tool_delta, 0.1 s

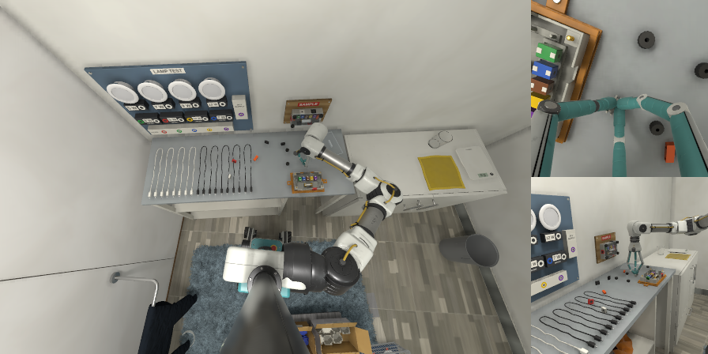R 220 1008 462, 0 100 1, 9 0 100, 0, tips 0 -11 198, 4 0 198, -4 2 199. Base. Camera 1041, 0 94 34, 100 0 0

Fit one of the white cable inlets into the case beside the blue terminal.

R499499501501500500499t500505498i491497496m510494495 B500500500
